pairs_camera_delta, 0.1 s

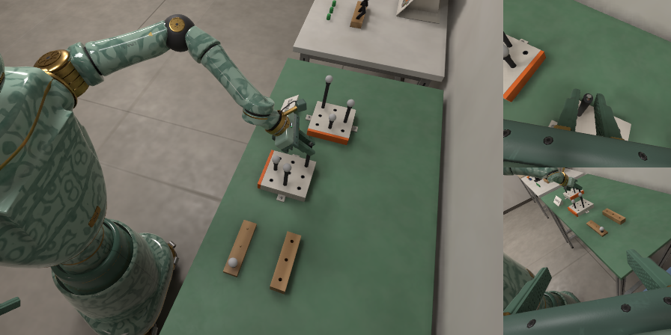R -370 272 561, 63 -22 74, 68 61 -41, 110. L 171 -59 998, 74 44 50, -11 82 -57, 22. Base. Camera 907, -1 -57 -82

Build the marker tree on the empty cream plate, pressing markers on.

R: position x=+0 y=+0 z=+0 | L: position x=-23 y=-13 z=-14 rotation rx=-0.4 ry=+0.3 rz=-0.2 grip=+6 | base forward=+0 left=+0 turn_left=+0.0
